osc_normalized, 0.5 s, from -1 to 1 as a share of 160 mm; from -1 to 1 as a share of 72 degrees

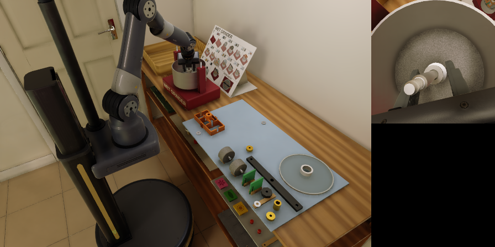R 508 280 161, 20 41 -89, 89 -45 0, 40. Base. Camera -44 -858 841, 31 70 -65, 89 -46 -7

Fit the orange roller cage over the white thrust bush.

[-0.001, 0.002, 0.183, 0.000, 0.000, 0.000, 0.27, 0.000, 0.000, 0.000]
